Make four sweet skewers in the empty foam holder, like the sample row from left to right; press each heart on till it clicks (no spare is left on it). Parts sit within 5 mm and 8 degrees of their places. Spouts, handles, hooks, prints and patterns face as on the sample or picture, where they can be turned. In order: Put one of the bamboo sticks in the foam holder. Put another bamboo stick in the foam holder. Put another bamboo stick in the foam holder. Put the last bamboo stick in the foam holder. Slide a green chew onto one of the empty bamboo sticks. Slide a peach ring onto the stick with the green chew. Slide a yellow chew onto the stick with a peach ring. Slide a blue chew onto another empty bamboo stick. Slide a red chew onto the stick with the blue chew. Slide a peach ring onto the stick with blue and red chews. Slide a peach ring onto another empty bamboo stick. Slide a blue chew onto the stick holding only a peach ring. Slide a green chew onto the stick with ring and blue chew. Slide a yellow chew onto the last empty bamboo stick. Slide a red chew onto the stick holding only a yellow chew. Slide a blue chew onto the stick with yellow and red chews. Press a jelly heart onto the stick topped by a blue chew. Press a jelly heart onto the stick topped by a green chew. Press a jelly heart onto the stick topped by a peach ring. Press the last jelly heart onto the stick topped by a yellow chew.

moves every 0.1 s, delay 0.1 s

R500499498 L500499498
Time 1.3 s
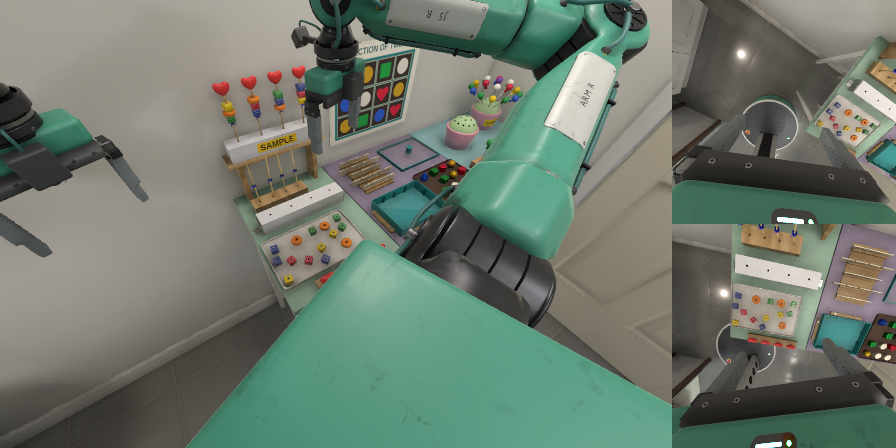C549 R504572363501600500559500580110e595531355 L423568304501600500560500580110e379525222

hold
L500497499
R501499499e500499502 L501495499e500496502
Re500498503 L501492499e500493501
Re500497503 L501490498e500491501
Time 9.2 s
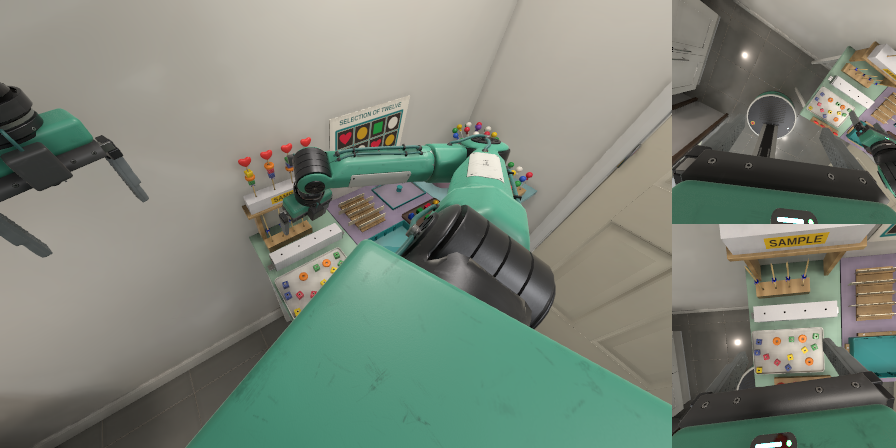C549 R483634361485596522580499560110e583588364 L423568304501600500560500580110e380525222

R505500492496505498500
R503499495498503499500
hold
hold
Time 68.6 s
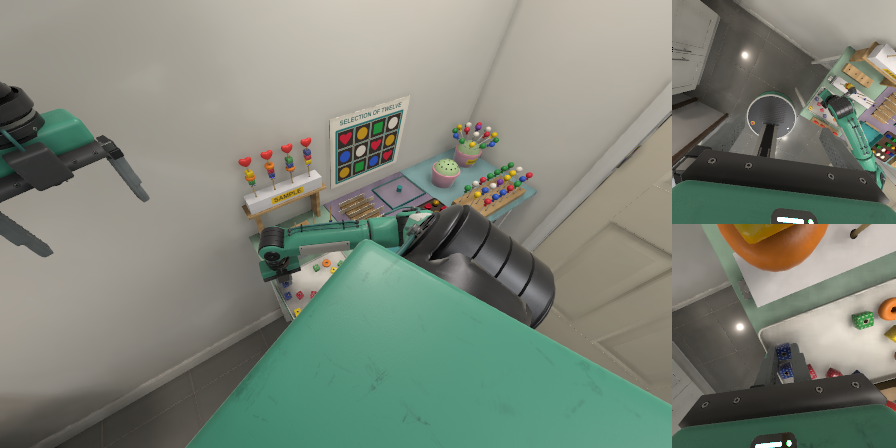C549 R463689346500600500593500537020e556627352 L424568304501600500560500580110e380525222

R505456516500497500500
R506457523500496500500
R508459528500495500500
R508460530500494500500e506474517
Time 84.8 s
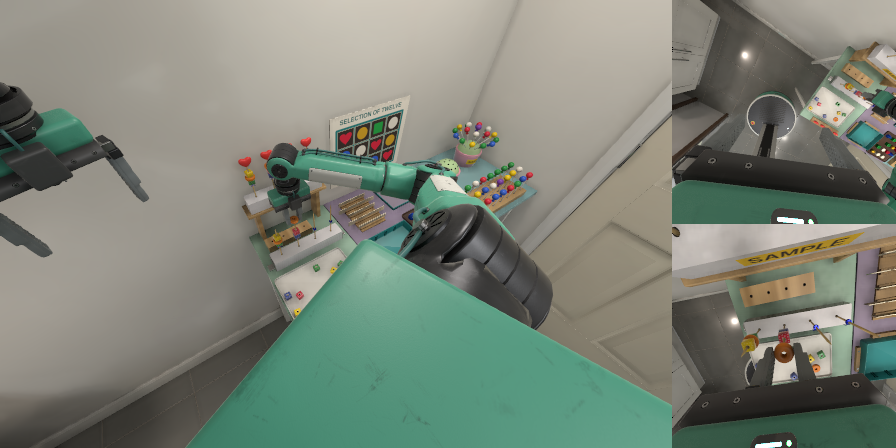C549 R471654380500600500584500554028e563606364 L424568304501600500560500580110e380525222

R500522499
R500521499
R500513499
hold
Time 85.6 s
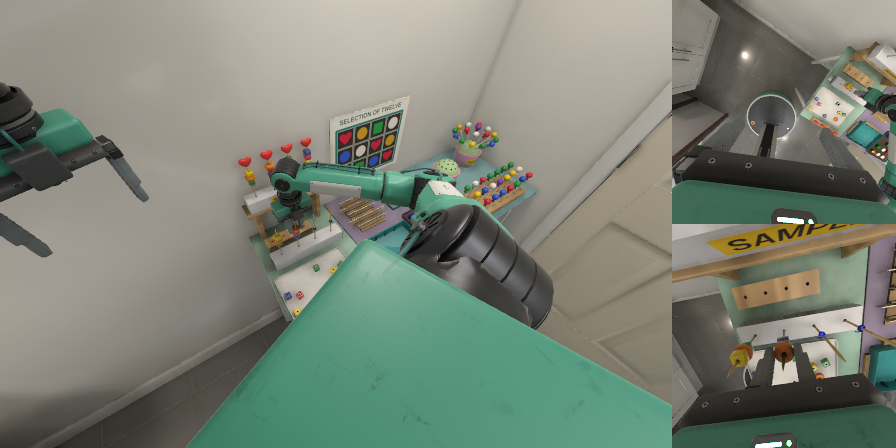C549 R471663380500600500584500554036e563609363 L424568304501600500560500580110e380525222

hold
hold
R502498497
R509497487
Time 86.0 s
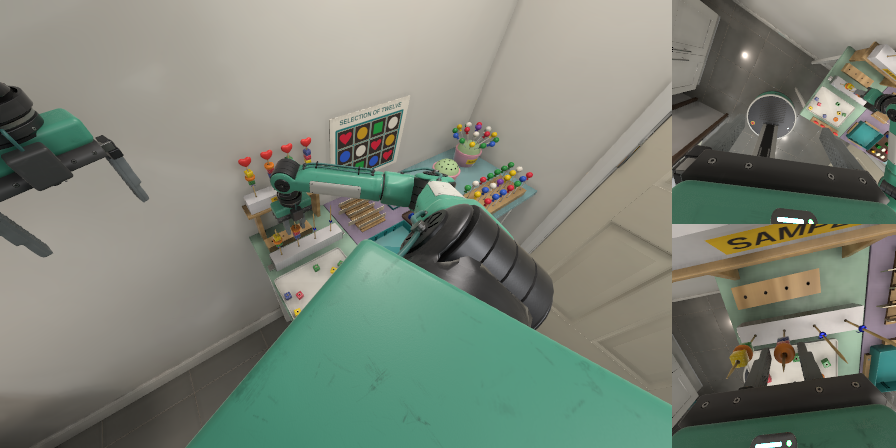C549 R471663380500600500584500554039e563609363 L424568304501600500560500580110e380525222

R517497475
R526501467
R533507464e532483496
R538517469
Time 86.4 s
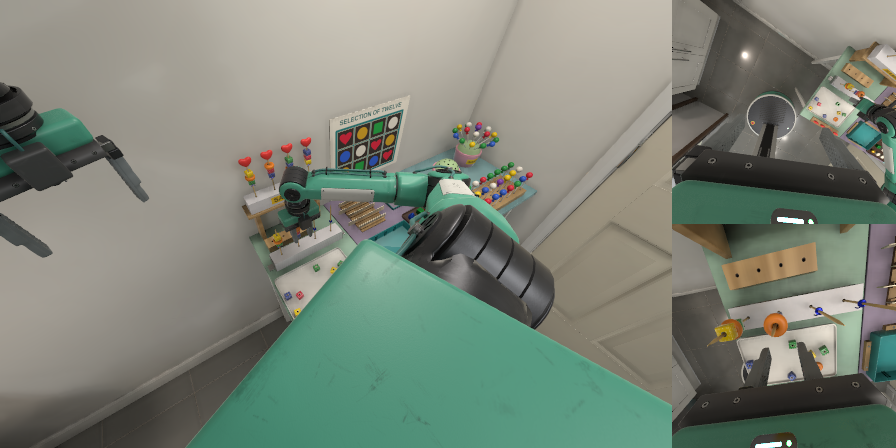C549 R481664368500600500584500554039e574604361 L424568304501600500560500580110e380525222

R541525476500500500500
R542529480
R542529481
R541529480
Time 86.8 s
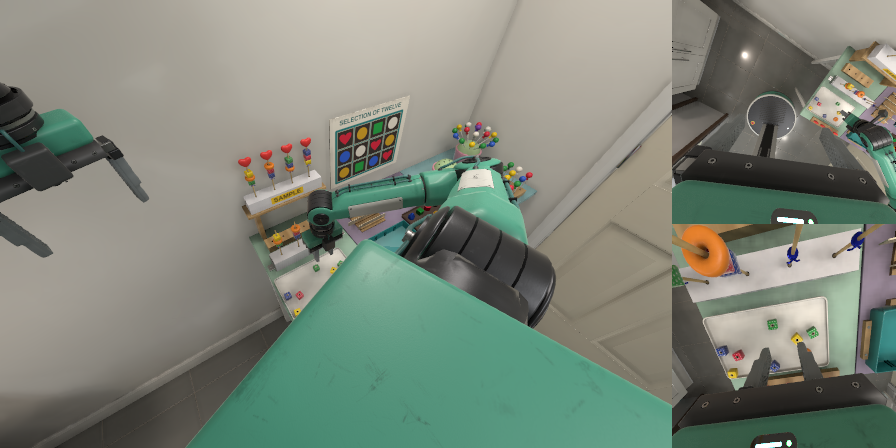C549 R499676359500600500584500554039e587594359 L423569304501600500560500580110e379525222

R538530481
R528527486
R517522491
R507513495
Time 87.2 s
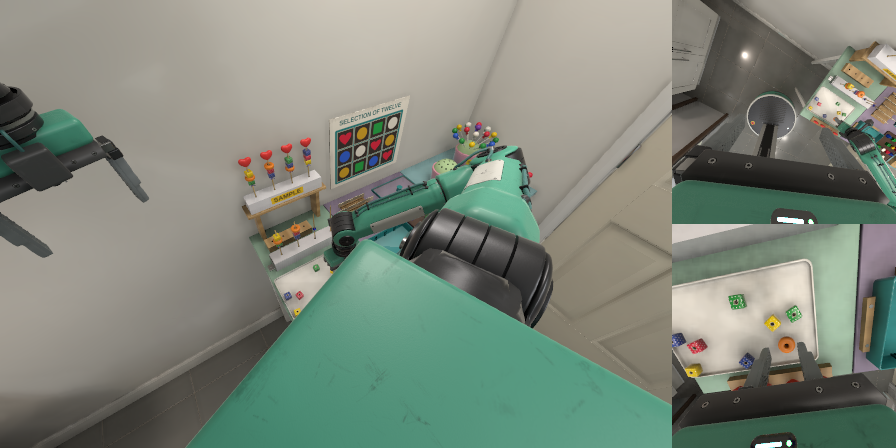C549 R511688353500600500584500554039e592589357 L423568304501600500560500580110e379525222

hold
hold
hold
R500506499501500500500
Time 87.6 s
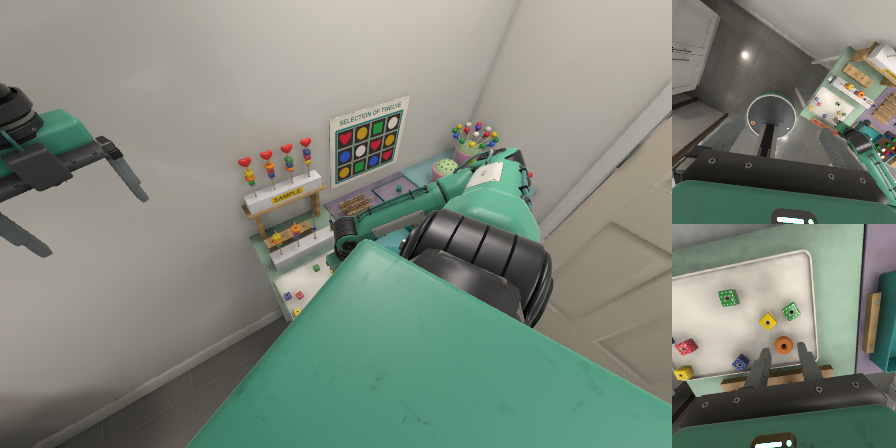C549 R511689352500600500584500554039e593590357 L423569304501600500560500580110e379525222

R500513499
R500513498
R500509498
R500505499
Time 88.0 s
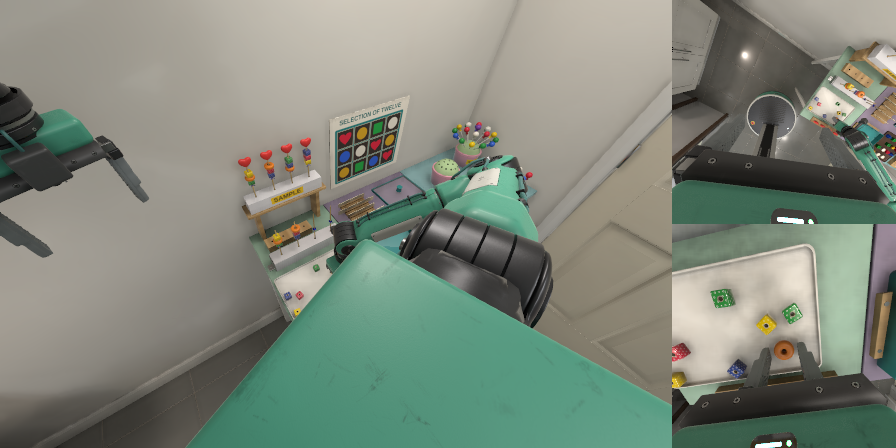C549 R511694352500600500584500554039e592594355 L423569304501600500560500580110e379525222

R500503499
R500501499
R500500499
hold
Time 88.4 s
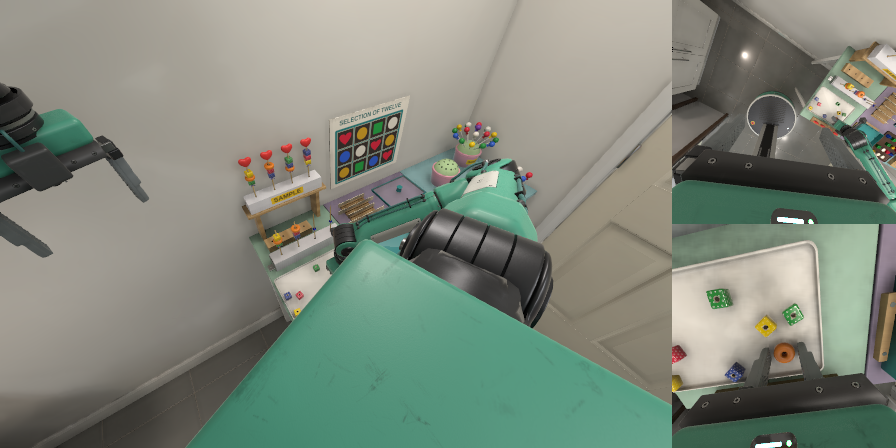C549 R511696352500600501584500554039e592595355 L423569304501600500560500580110e379525222

R500499499500500500487
hold
hold
hold
R500491499
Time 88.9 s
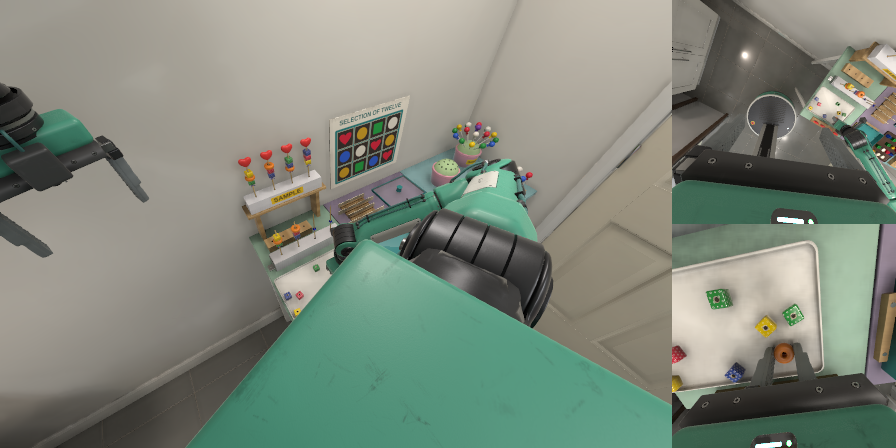C549 R511696352500600500584500554028e592595355 L423569304501600500560500580110e379525222

R500477499
R496465505
R490459513
R483458522
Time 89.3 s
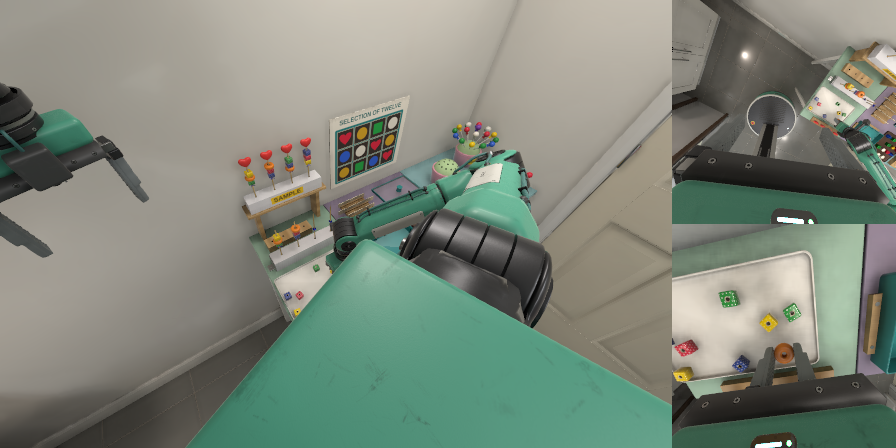C549 R510686354500600501584500554027e592587358 L423568304501600500560500580110e379525222

R479459528
R477460532
R477461532
R476461531
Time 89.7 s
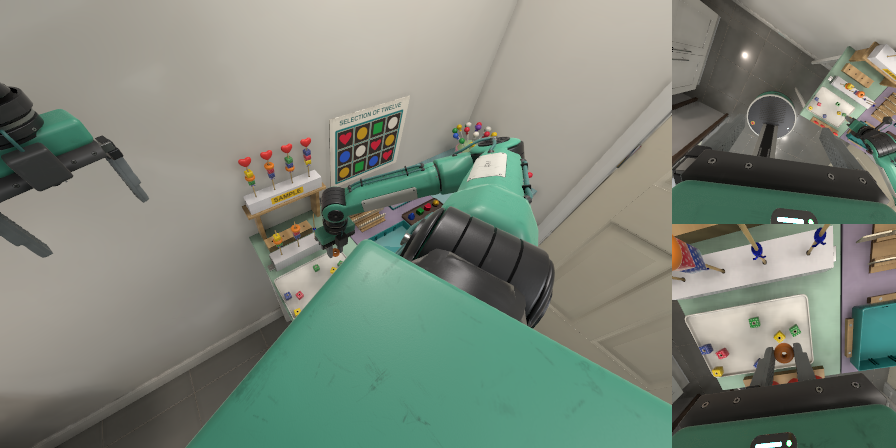C549 R501669367500600500584500554027e589586361 L423569304501600500560500580110e380525222

R476461531
R477461531
R477461531
R479466527
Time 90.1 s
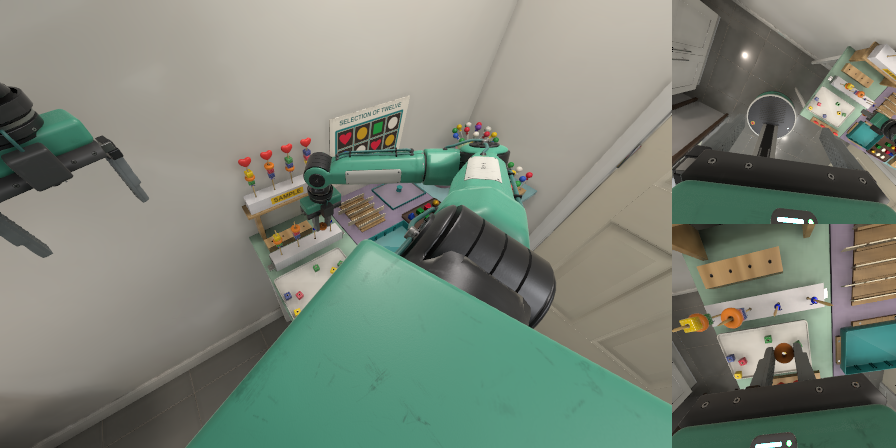C549 R491652381500600500584500554027e581591364 L423568304501600500560500580110e380525222

R484474520
R491483512
R497492504
hold
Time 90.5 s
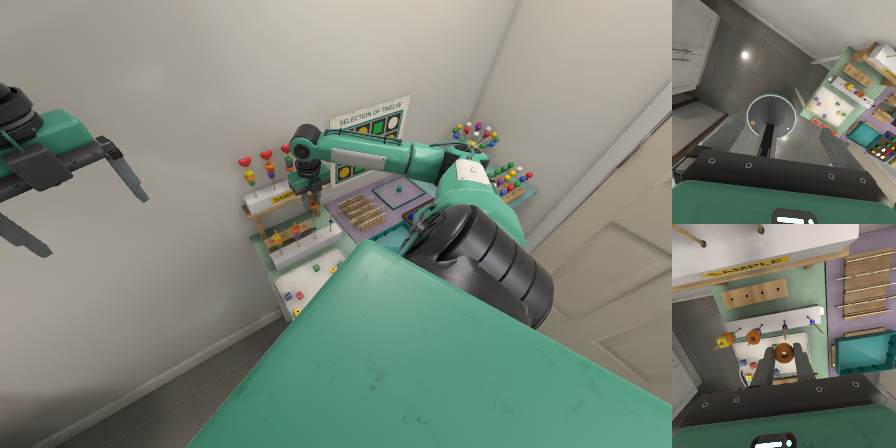C549 R485643389500600500584500554027e575593365 L424569304501600500560500580110e380525222

hold
hold
R501511499
R501522500
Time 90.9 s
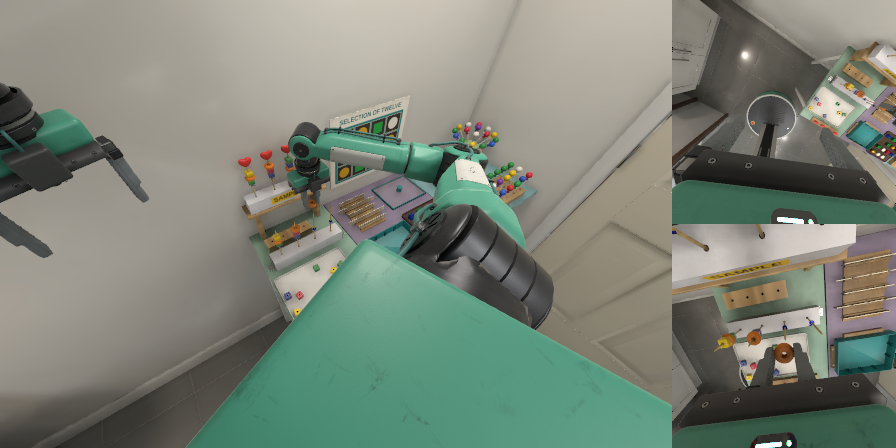C549 R485643389500600501584500554027e575594365 L424568304501600500560500580110e380525222

R502524499
R502519499
R501517499500500500500
R500520499
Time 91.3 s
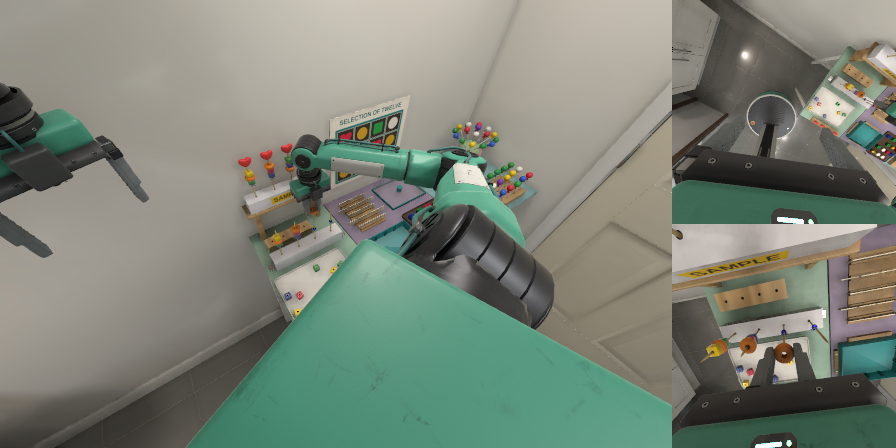C549 R485653389500600501584500554027e575597364 L423568304501600500560500580110e380525222

R500529499
R500536498
R501534498
R501525499
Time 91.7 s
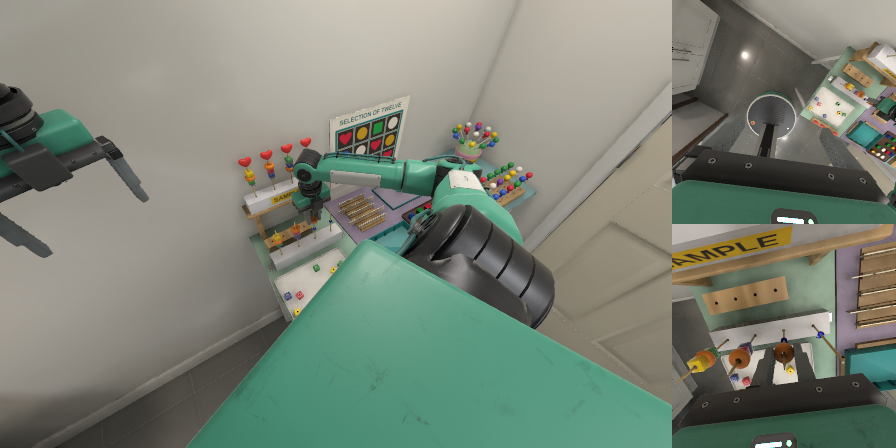C549 R485667389500600500584500554027e574602362 L423568304501600500560500580110e380525222

R500513499
hold
hold
hold
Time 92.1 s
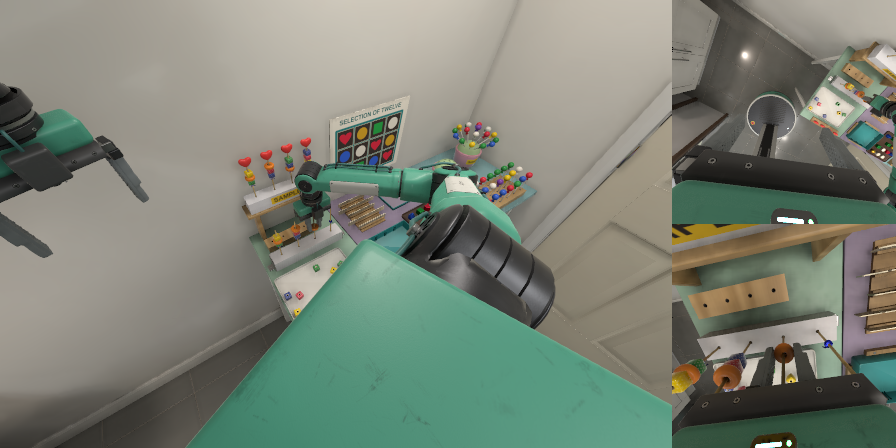C549 R485672389500600500584500554027e573604362 L423568304501600500560500580110e380525222

R501499498500500500512
hold
hold
hold
R501498497
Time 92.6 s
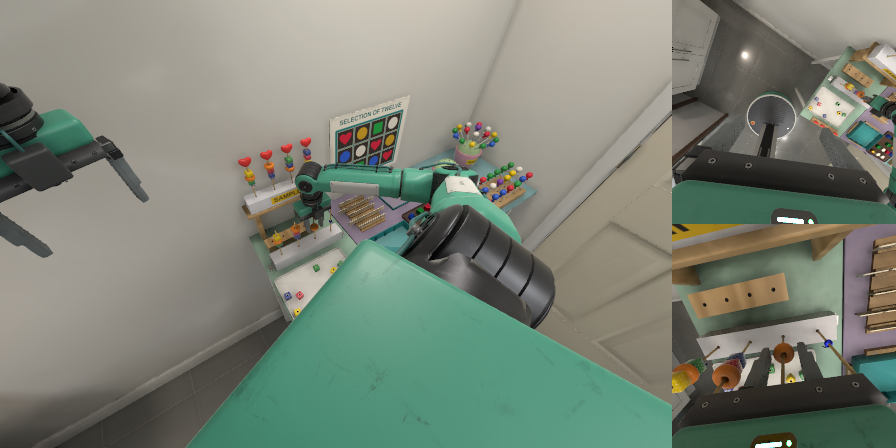C549 R485672389500600500584500554039e574604361 L424569304501600500560500580110e380525222

R507498489
R514497478500499500490
R519497467500498500500
R520500459500496500500
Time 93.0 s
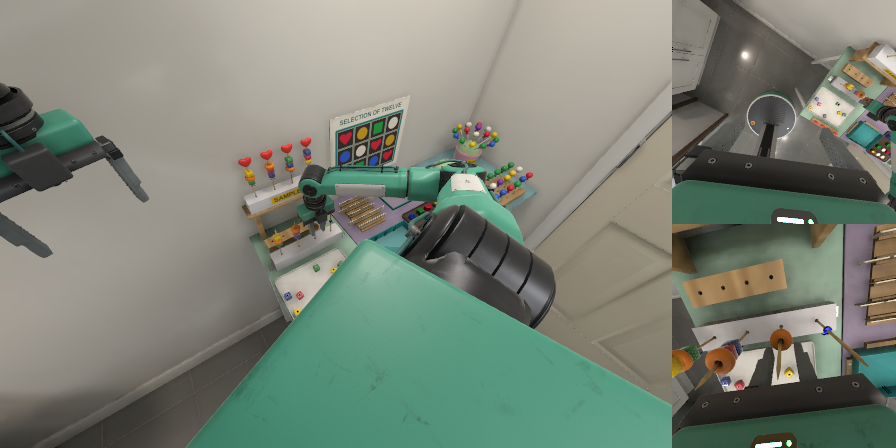C549 R490671381500600500583500555029e580599360 L424569304501600500560500580110e380525222

R514505457500491500500
R507509457500486500500
R503512458500483500500
R502512458500482500500
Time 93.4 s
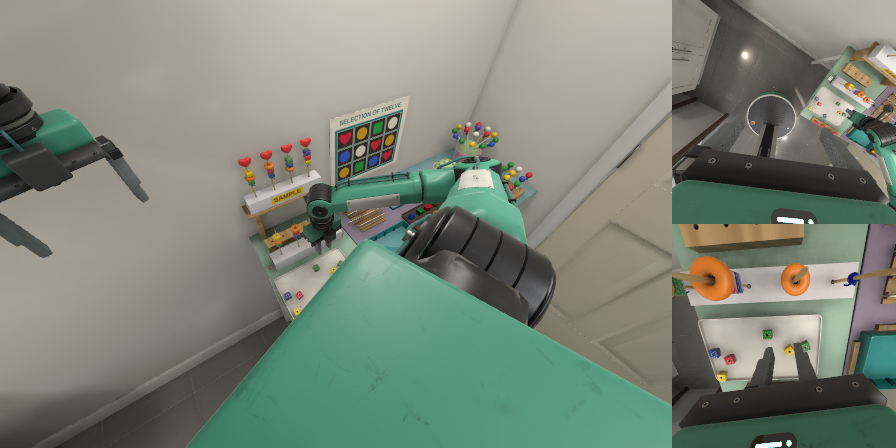C549 R494675363500600501572500569029e584597359 L423568304501600500560500580110e379525222

R503512458500482500500
R503512458500483500500
R503515458500483500500
R503517462500483500500
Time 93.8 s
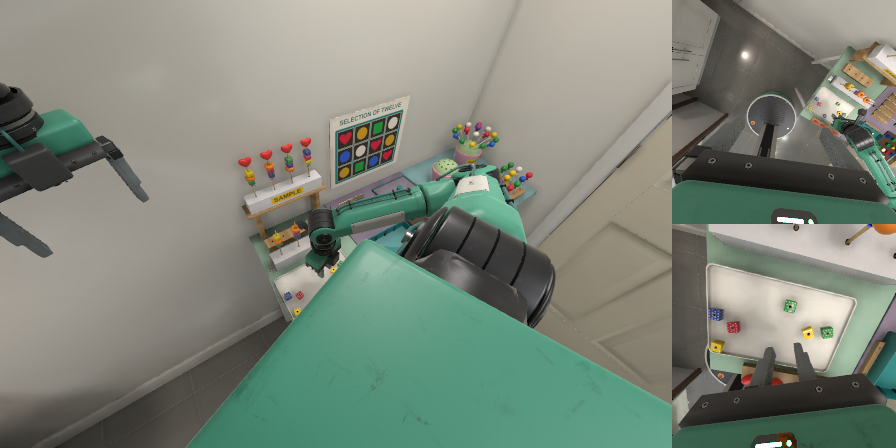C549 R495681346500600501552500585029e584602357 L423568304501600500560500580110e379525222

R503518473500486500500
R502517483500490500500
R501511492500495500500
hold
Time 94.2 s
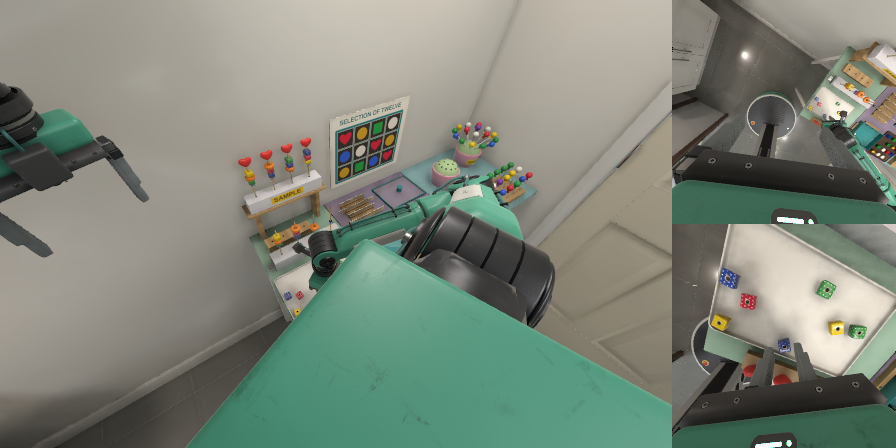C549 R496688338500600500538500593029e584607354 L423569304501600500560500580110e380525222

hold
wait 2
R502506499500502499500
R504512500500503499500
R503512499
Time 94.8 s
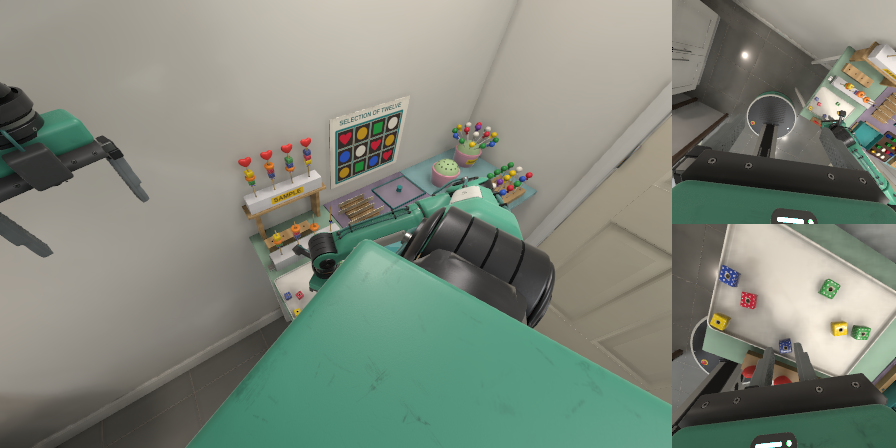C549 R497690338500600500540500592029e584608354 L423569304501600500560500580110e380525222

R502509499500501500500
R500506499
R500504499
hold
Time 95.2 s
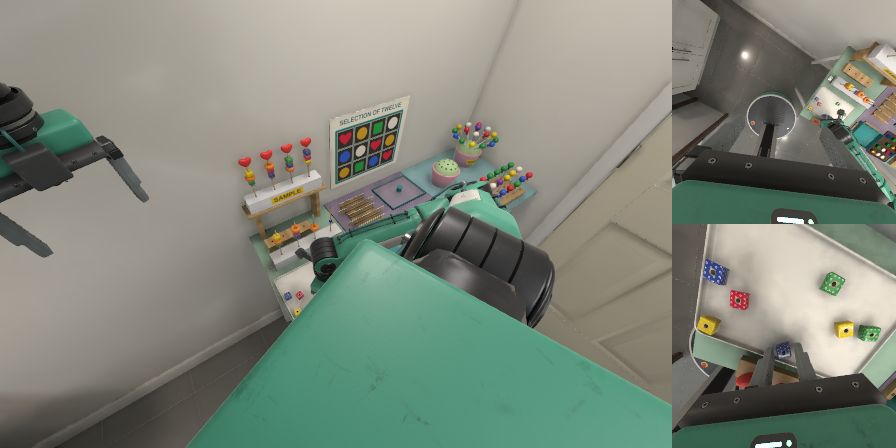C549 R497694338500600500541500591029e584609353 L423569304501600500560500580110e380525222

hold
R500499499500500500489
hold
hold
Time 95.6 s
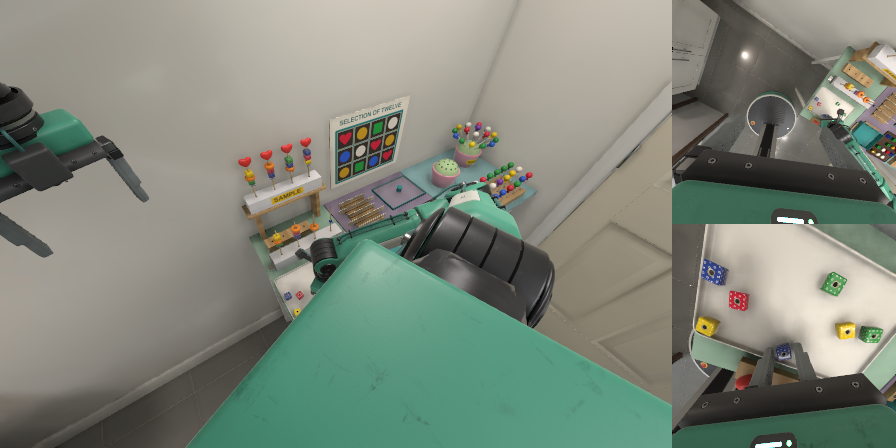C549 R497694338500600500541500591020e584609353 L423569304501600500560500580110e380525222

hold
R501497499
R501486499
R500473500501501500500
R497465509501503500500
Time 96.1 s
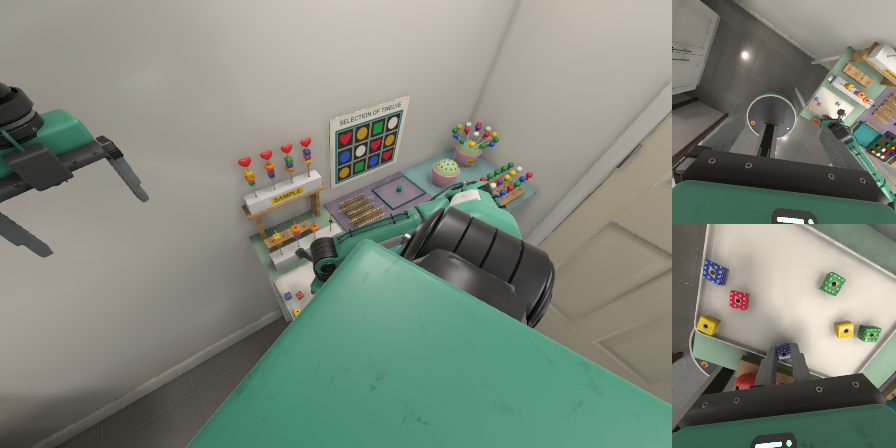C549 R497690338500600500541500591020e584607354 L423569304501600500560500580110e380525222

R495463519500506500500
R493464529500510500500
R492466535500512500500e497480512
R491467539500513500500
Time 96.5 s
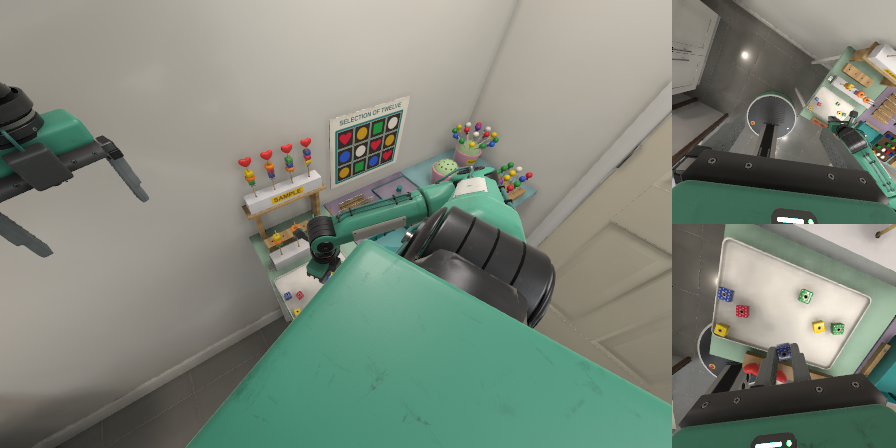C549 R495676348500600501551499586020e584598359 L423569304501600500560500580110e380525222

R491468539500513500500
R491468538500513500500
R491467538500513500500
R491467538500513500500
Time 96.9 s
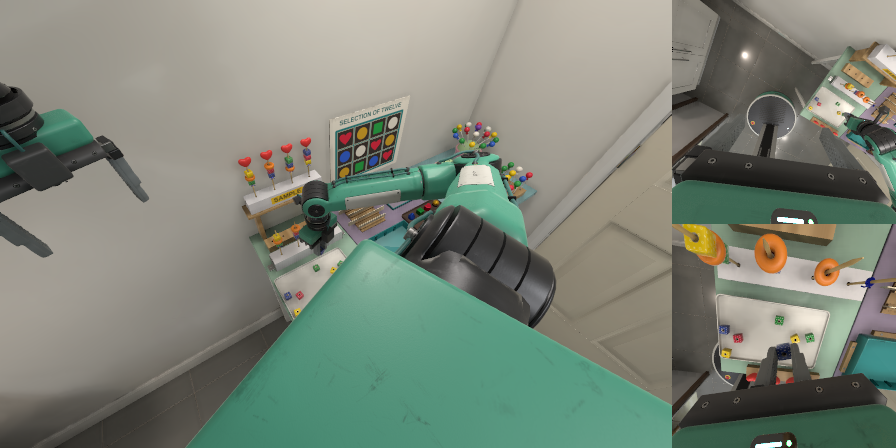C549 R491662365500600500566500575020e582593362 L423568304501600500560500580110e380525222

R492468538500513500500
R492468537500512500500
R492469535501512500500
R493476528501510500500
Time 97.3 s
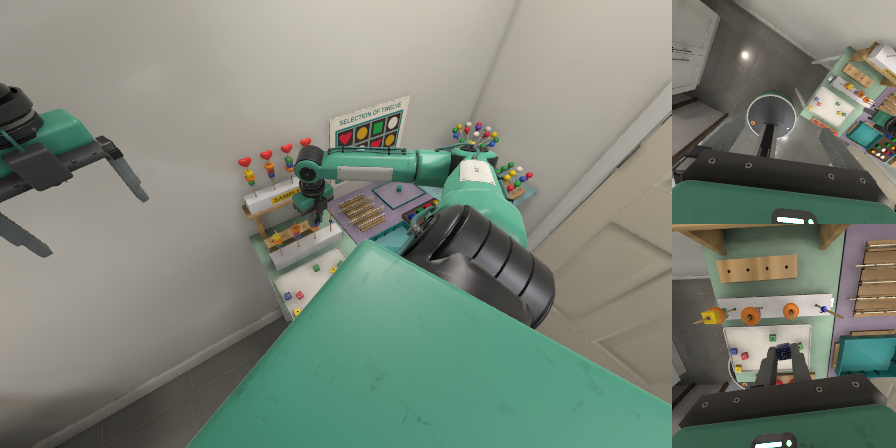C549 R487649381500600500579500561020e578592365 L423568304501600500560500580110e380525222

R495483519500507500500
R498490509
hold
R500499499501500500500
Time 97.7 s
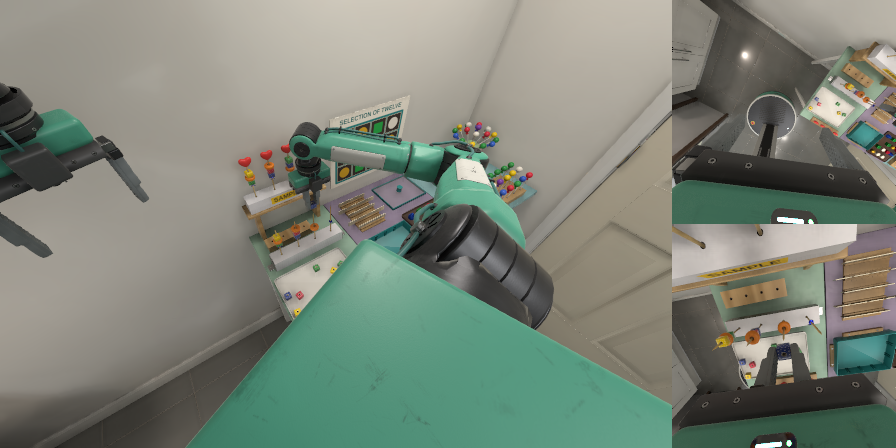C549 R485643389500600499584500554020e575593365 L424569304501600500560500580110e380525222

hold
R500499498
R500500498
R500509498
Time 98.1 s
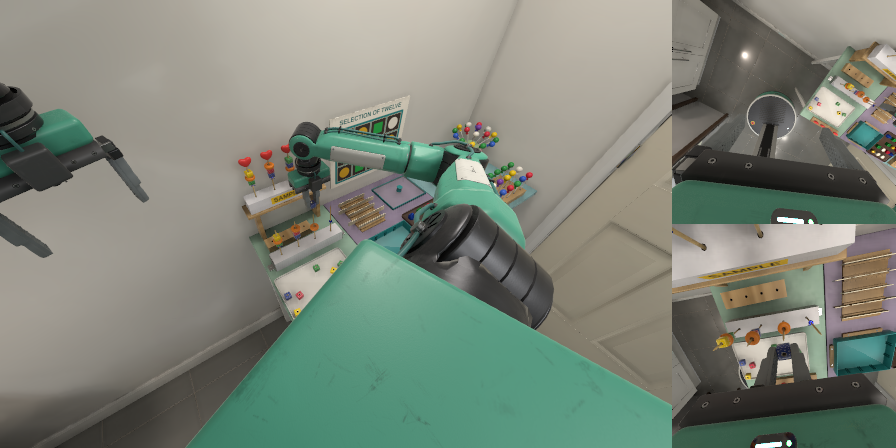C549 R485643389500600500584500554020e575593366 L423568304501600500560500580110e380525222

R500518498
R500519498500500501500
R500516498
R500515499
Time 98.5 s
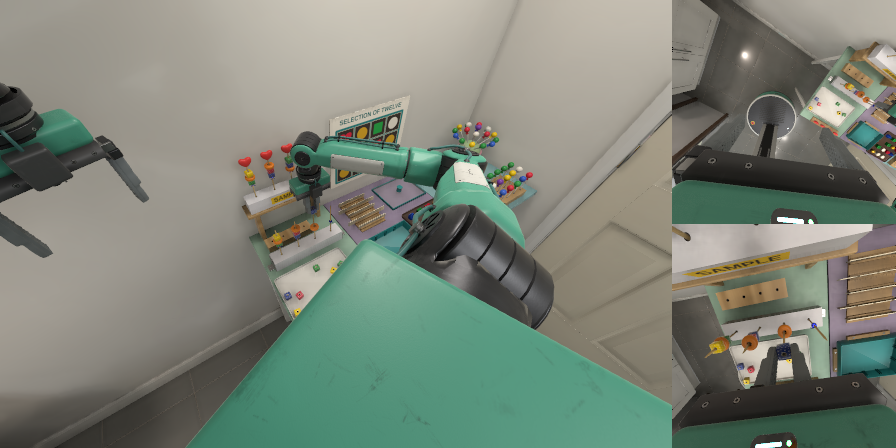C549 R485651389500600500584500554020e575595364 L423568304501600500560500580110e380525222

R500518499
R501528498
R501535498
R500532499
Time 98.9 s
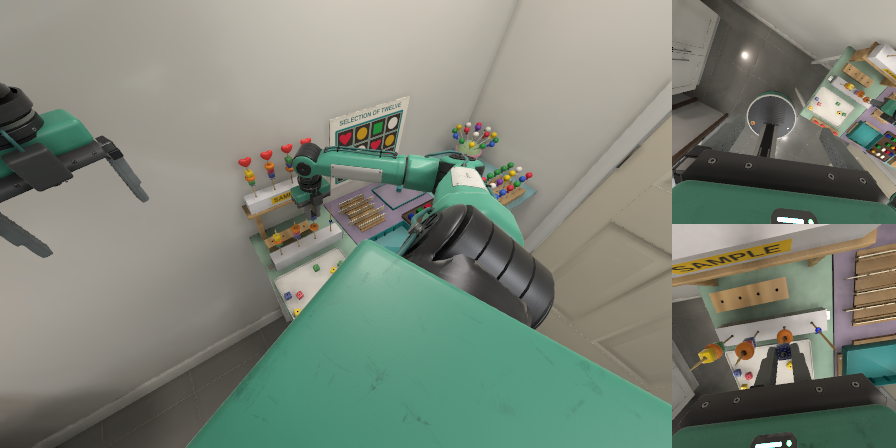C549 R485661389499600500584500554020e575599364 L423569304501600500560500580110e380525223

R500524499
R501513498
hold
hold
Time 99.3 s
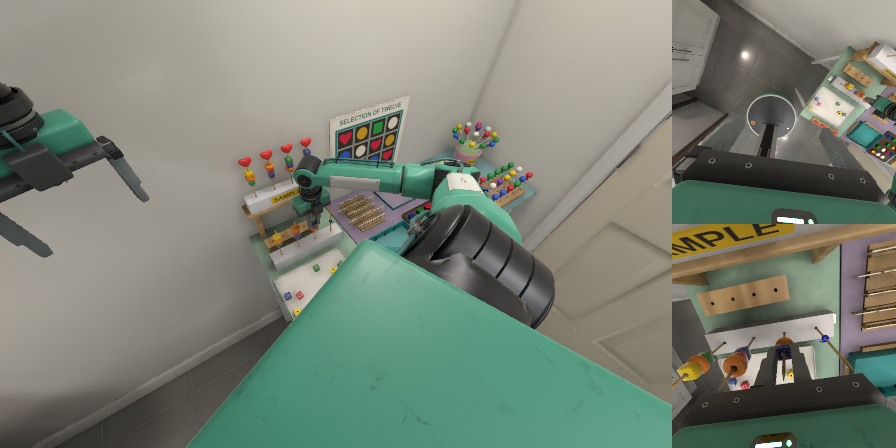C549 R485667389499600500584500554020e574602362 L423569304501600500560500580110e380525222

hold
R501501499500500500509
hold
R500500499
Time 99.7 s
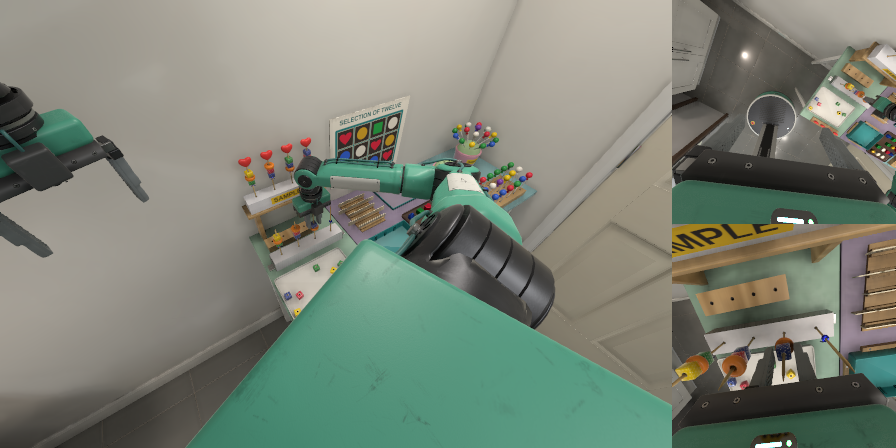C549 R485667389499600500584500554029e574602362 L423569304501600500560500580110e380525222

hold
R501498496
R507498488
R513498479
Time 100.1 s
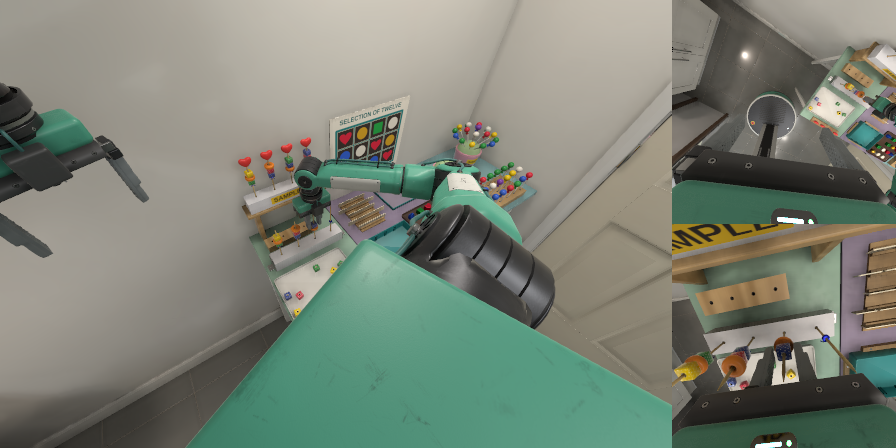C549 R486667387499600500584500554029e576601362 L424568304501600500560500580110e380525222

R516500470
R514505465
R504518465500501500500
R493529468500502500500
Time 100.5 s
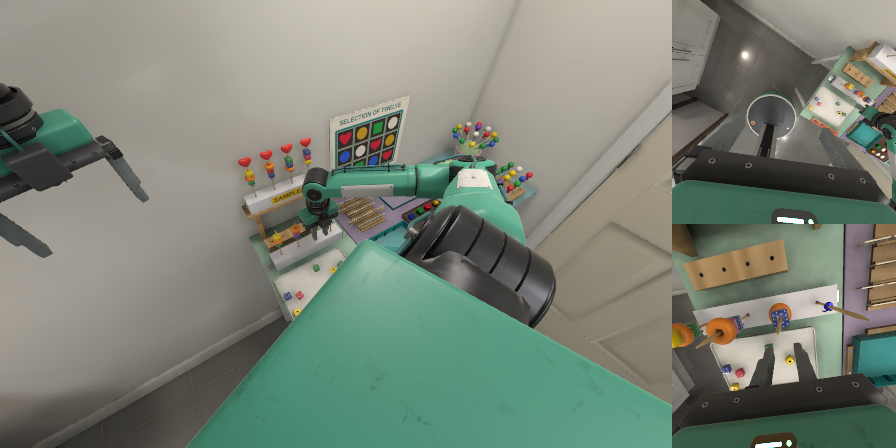C549 R491671374499600501584500554029e581598360 L423568304501600500560500580110e379525222

R489535471500502499500
R490534475500502500500
R494528480
R498520487500501500500
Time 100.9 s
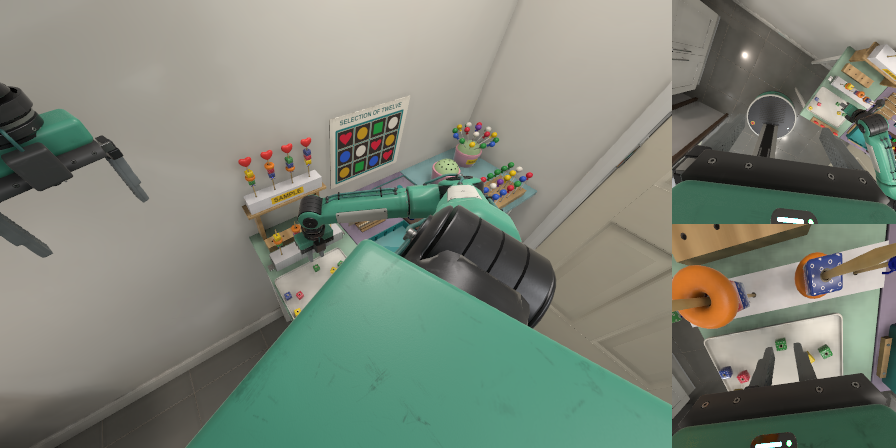C549 R487685364500600500586500552029e578609356 L423569304501600500560500580110e380525222

R501510494
hold
hold
hold
hold
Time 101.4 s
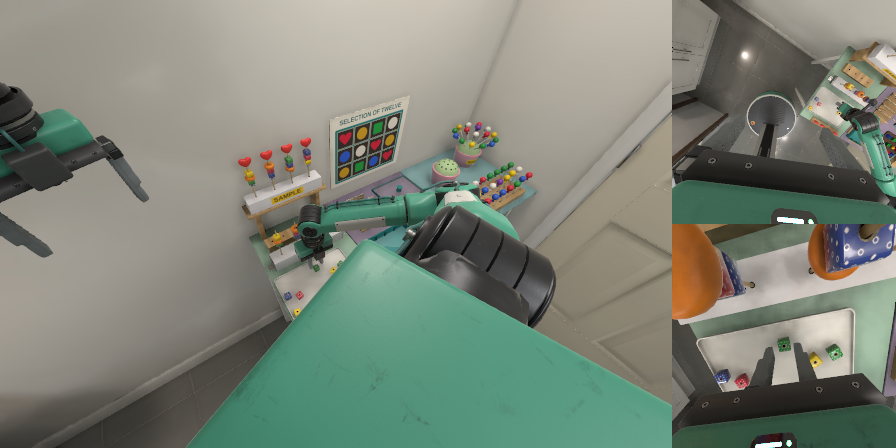C549 R487688362500600500586500551029e577611355 L423568304501600500560500580110e380525222

R500507499
R501514498
R501514498
R500510499
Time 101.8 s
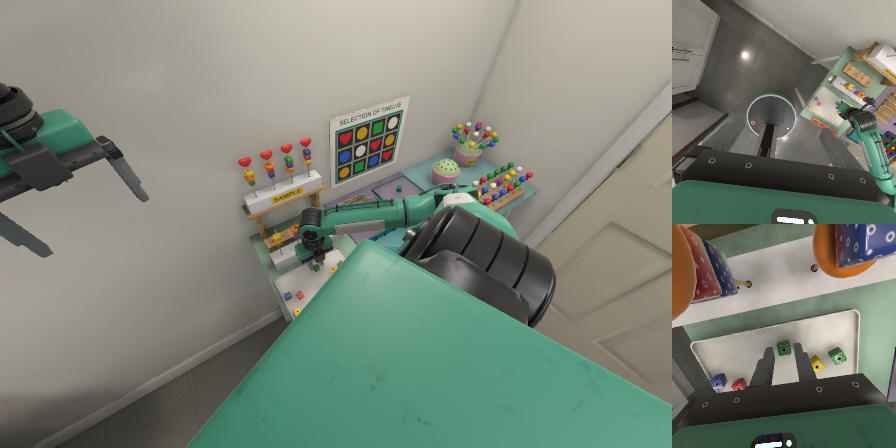C549 R487692362500600500586500551029e577613354 L423568304501600500560500580110e380525222

R500507498
R500504498
hold
hold
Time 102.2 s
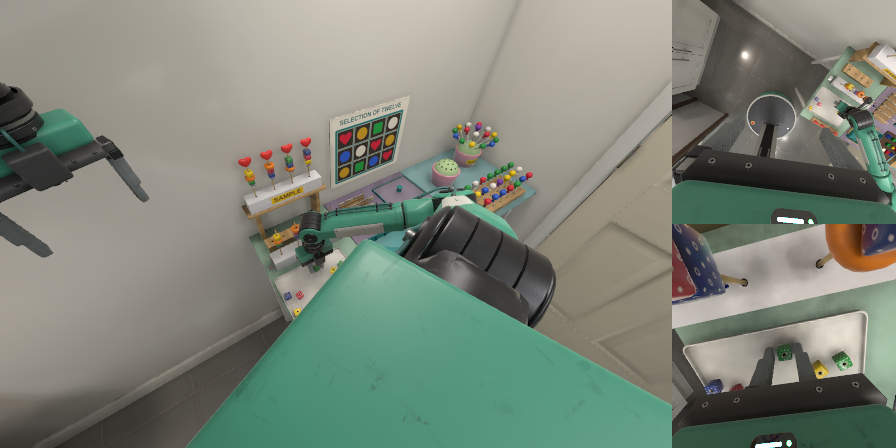C549 R487695362500600500586500551029e576614354 L423568304501600500560500580110e380525222

R500499499501500500489
hold
R501499499
hold
hold
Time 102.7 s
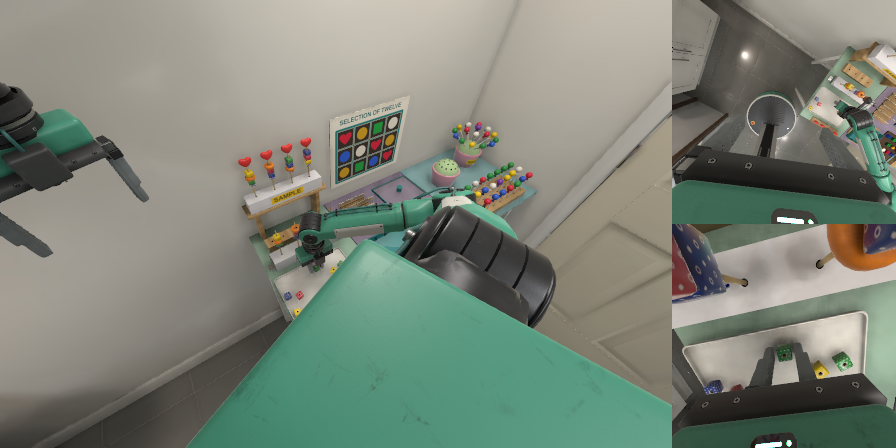C549 R487695362500600501586500551029e576614354 L423568304501600500560500580110e380525222

hold
R500497499
R500485499
R500470500
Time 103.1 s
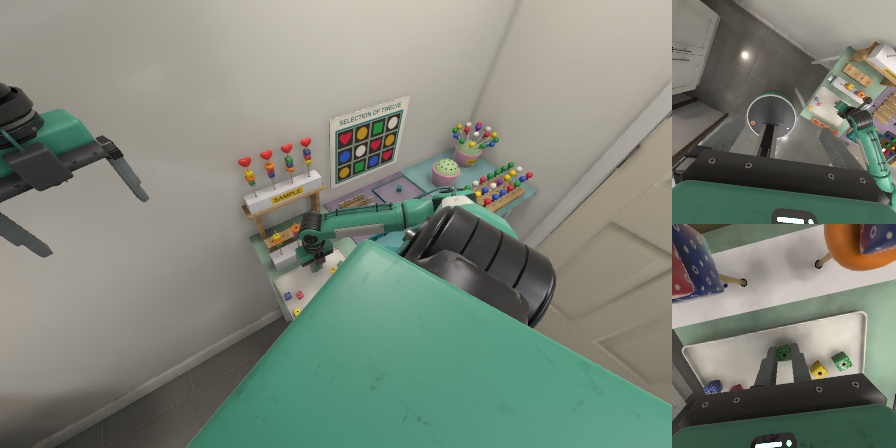C549 R487694362500600501586500551020e576613354 L423568304501600500560500580110e380525222

R500457505
R499451511
R498449518500499500500
R498450522
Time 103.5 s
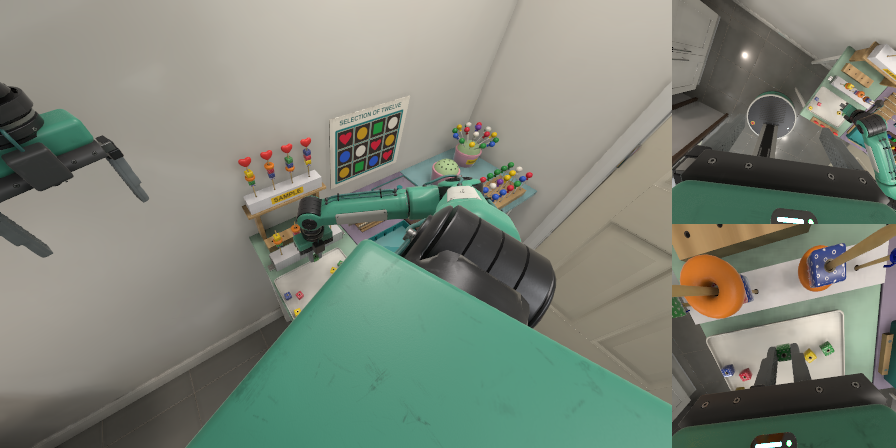C549 R487676366500600501586500551020e578605359 L423568304501600500560500580110e380525222

R499451526499499500500
R499453528500498500500
R498455531
R498459531500499500500
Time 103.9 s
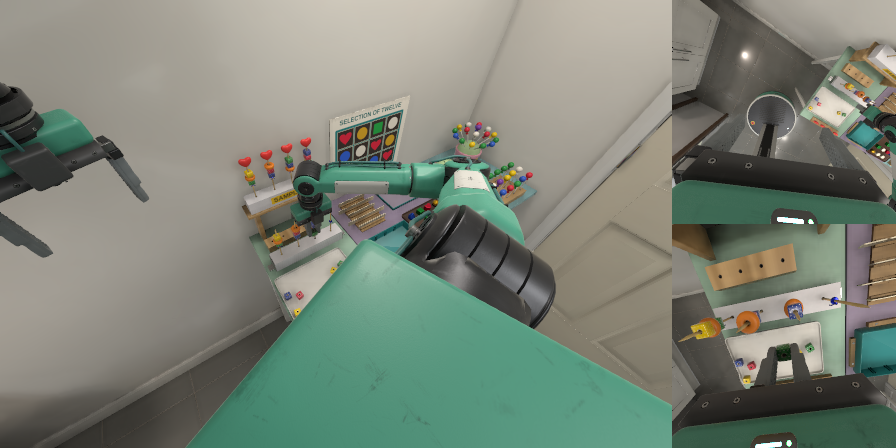C549 R486656378500600501585500553020e578596363 L423569304501600500560500580110e380525222

R498467527
R499478519500499500500
R499488510
hold
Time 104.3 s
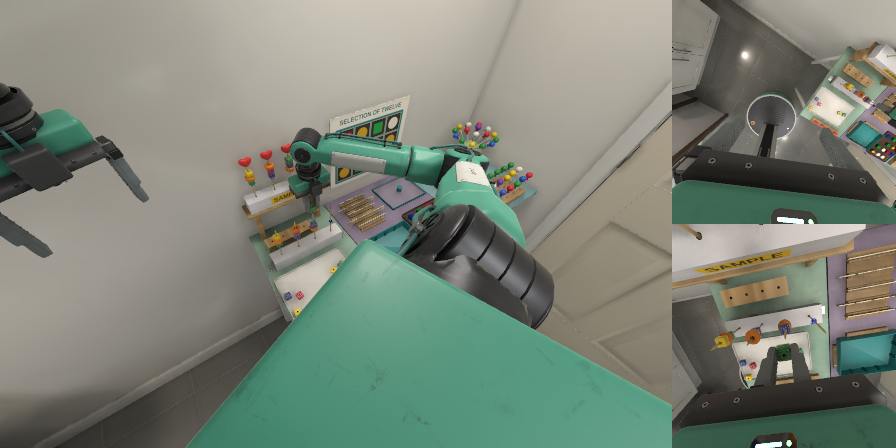C549 R485644388500600500584500554020e575594365 L423569304501600500560500580110e380525222

hold
hold
hold
R500510499
R500521499500501500500
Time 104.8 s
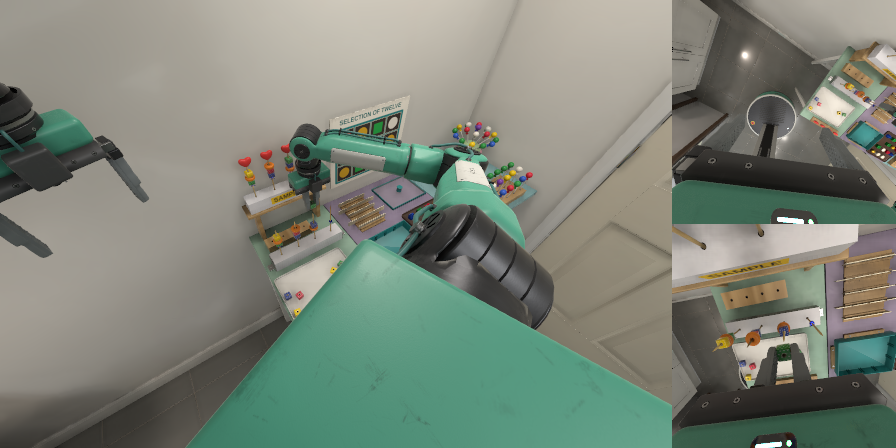C549 R485644389500600501584500554020e575594365 L423568304501600500560500580110e380525222

R500521498
R501516499
R501520498
R500526498
